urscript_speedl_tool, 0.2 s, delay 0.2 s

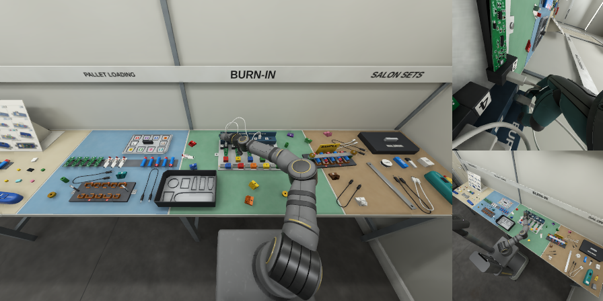R 0 631 699, 6 49 87, -99 -9 12, 4, tips 13 27 90, 15 49 92, 5 38 53. Base. Head 0 48. Camera 699, 0 74 67, 100 0 0

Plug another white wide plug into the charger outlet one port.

speedl(in_tool([0.000, 0.000, 0.000, 0.04, 0.03, 0.02]), a=5)
rq_move(255)
set_thumb([0.000, 0.000, 0.000])
set_index([0.000, 0.000, 0.000])
set_middle([0.000, 0.000, 0.000])
set_base([0.000, 0.000, 0.00])
set_head([0.00, 0.00])
